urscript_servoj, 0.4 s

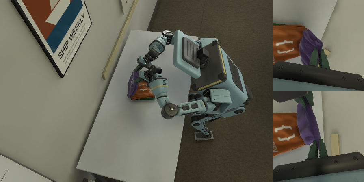R joints 131 27 -71 99 -120 80 -25, 649 -57 228, 69 25 -68, 70 0 72, 7. L joints 137 22 -78 98 58 -89 -19, 643 59 228, 72 -5 -70, 70 0 72, 7. Torso joints 251. Base. Camera 457 1067 1638, 11 -55 -83, -99 -4 -10
servoj([2.2851, 0.4691, -1.2445, 1.7302, -2.0914, 1.3986, -0.4434]) # right
rq_move(239) # right
servoj([2.3830, 0.3884, -1.3565, 1.7029, 1.0133, -1.5566, -0.3296]) # left
rq_move(238) # left
set_torso([0.251])
set_base([0.000, 0.000, 0.0000])

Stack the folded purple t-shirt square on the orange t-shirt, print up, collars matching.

servoj([2.2514, 0.5108, -1.2597, 1.8728, -2.1560, 1.4139, -0.3509]) # right
rq_move(240) # right
servoj([2.3549, 0.4229, -1.3718, 1.8456, 0.9639, -1.5891, -0.2359]) # left
rq_move(239) # left
set_base([0.000, 0.000, -0.0002])
